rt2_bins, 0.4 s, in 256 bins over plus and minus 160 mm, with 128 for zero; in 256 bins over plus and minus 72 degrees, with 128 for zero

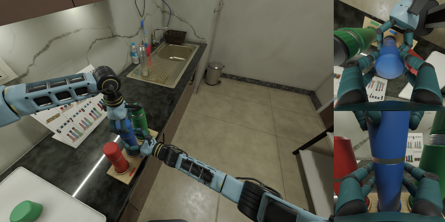R 471 163 997, 45 90 0, 90 -45 1, 54, tips 19 -36 131, 19 34 130, -19 34 130, -19 -36 131. L 473 166 1092, 0 0 -100, -100 5 0, 38, tips 21 27 130, 19 -28 130, -19 -31 131, -19 33 131. Base. Camera 132 -1 1545, 68 -2 -74, -3 -100 0

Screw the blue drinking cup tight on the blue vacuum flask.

0 128 127 128 128 128 128 162 128 110 132 129 152 136 129 153 137 129 102 138 127 128 130 128 128 128 200 129 136 130 128 114 133 128 111 133 128 146 133 128 128 128
